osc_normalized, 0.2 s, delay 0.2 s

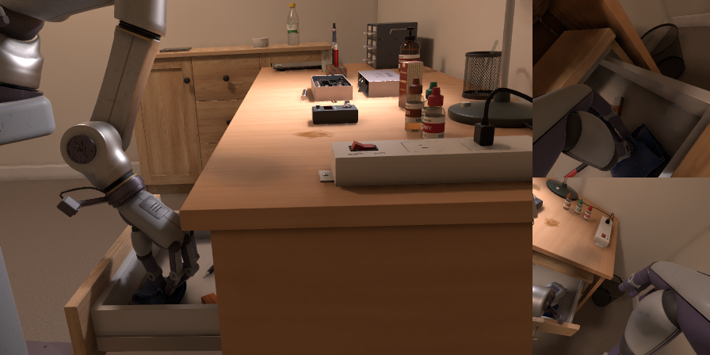R 468 112 964, -1 0 -100, 80 60 -1, 106, tips 16 -12 136, 28 115 137, 6 116 138, -18 116 134. L 482 314 543, -10 1 -100, -78 -62 7, 1, tips 17 -44 136, 23 -62 138, 5 -62 137, -12 -58 134. Camera 1140 126 942, -81 48 -32, 52 85 -5

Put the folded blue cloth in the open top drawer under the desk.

[0.000, 0.000, 0.000, 0.000, 0.000, 0.000, -1.00, 0.000, 0.000, 0.000, 0.000, 0.000, 0.000, 0.000, 0.000, 0.000, 0.000, 0.000, 0.000, -0.008, 0.003, 0.050, 0.000, 0.000, 0.013, 1.00, 0.000, 0.000, 0.000, 0.000, 0.000, 0.000, 0.000, 0.000, 0.000, 0.000, 0.000, 0.000]
